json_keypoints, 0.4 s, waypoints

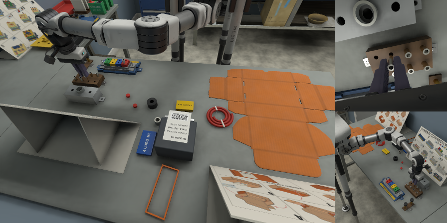R 517 -506 71, 0 0 -100, -2 -100 0, 11. Base. Camera 996 -6 524, -57 -16 -81, -18 98 -7
{"arm": {"points": [517.7, -506.5, 191.0, 517.6, -490.9, 71.0, 516.9, -521.5, 71.0]}, "base": [0.0, 0.0, 0.000]}

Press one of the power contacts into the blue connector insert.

{"arm": {"points": [489.4, -477.7, 232.3, 489.4, -468.0, 112.3, 488.8, -488.0, 112.3]}, "base": [0.3, 0.1, 0.000]}
